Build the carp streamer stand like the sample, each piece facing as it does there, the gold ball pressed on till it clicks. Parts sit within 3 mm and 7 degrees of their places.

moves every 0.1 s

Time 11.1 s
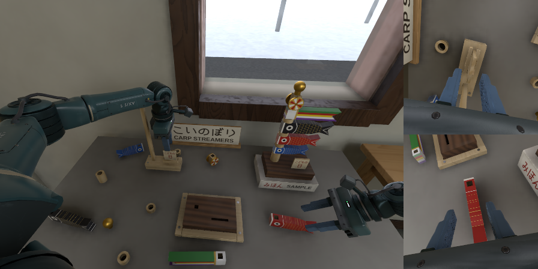C538 R575632318428568514520500598048e623555246 L470621379501600500491500400030e418555326

L500501500500500501500
L500505500
L501511500
L501519499
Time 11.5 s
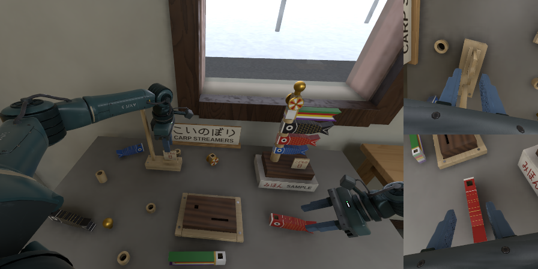C538 R575632318428568514520500598048e623555246 L470624379500600500491500400030e419556326

L500523499
L499520500
L500514500
L500507500
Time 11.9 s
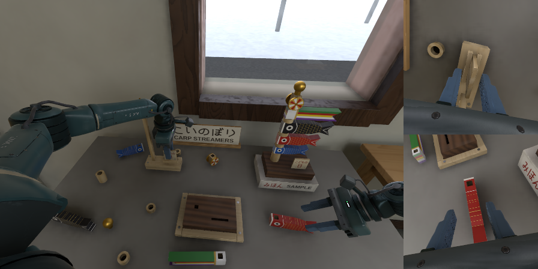C538 R575632318428568514520500598048e623555246 L470632379500600500491500400030e420559326

L500502500
hold
L500500500500500500470
hold
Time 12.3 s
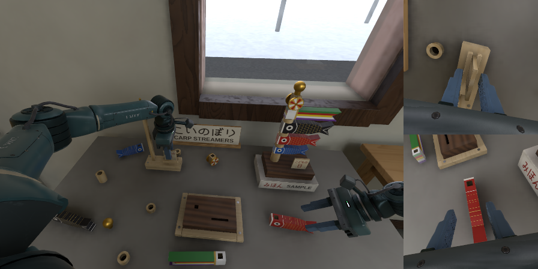C538 R575632318428568514520500598048e623555246 L470633379500600500491500400022e420559326

hold
hold
hold
hold
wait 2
